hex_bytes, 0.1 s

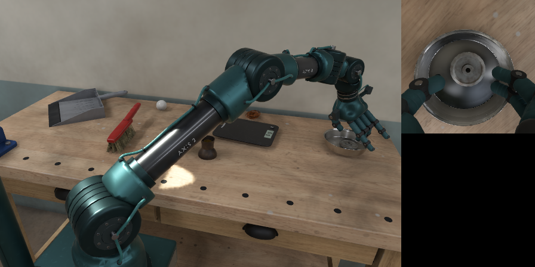R 510 500 920, 33 94 12, 51 -7 -86, 58, tips 0 -39 134, 35 102 129, 12 37 137, -12 37 137, -35 100 132. Camera 562, 0 48 88, 100 0 0

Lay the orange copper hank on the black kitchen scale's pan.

7E072377482085E7AA7D5800800800800800800800826819800830819800800800
